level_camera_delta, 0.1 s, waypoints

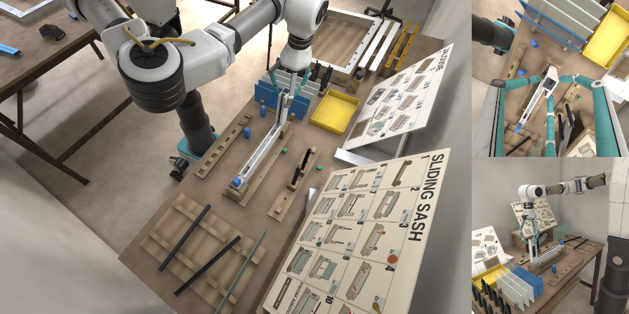R 129 562 555, -3 100 6, 82 6 -57, 47, tips 0 -30 199, 25 15 200, -26 15 199. Base. Camera 1590, -6 86 51, 100 7 0

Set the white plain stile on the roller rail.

R500460500499500500500t500500500i500500500m501500500 B501500500
